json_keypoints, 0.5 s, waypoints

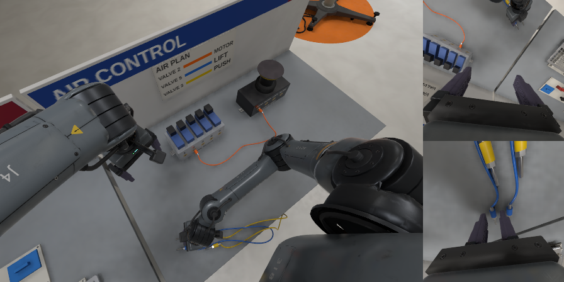R 275 10 32, 23 25 -94, -73 68 0, 29. L 455 -86 396, 0 0 -100, 0 100 0, 94. Base. Camera 197 -50 896, 26 -35 -90, -80 -59 0
{"right": {"points": [247.5, -19.9, 145.2, 292.3, -6.5, 32.0, 256.7, 26.4, 32.3]}, "left": {"points": [455.3, -86.3, 516.3, 455.5, -29.3, 396.4, 455.4, -143.3, 396.3]}, "base": [0.0, 0.0, 0.000]}

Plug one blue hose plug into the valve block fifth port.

{"right": {"points": [246.8, -20.3, 130.4, 291.6, -6.8, 17.3, 256.1, 26.2, 17.5]}, "left": {"points": [455.2, -86.2, 516.5, 455.3, -29.2, 396.5, 455.2, -143.2, 396.5]}}
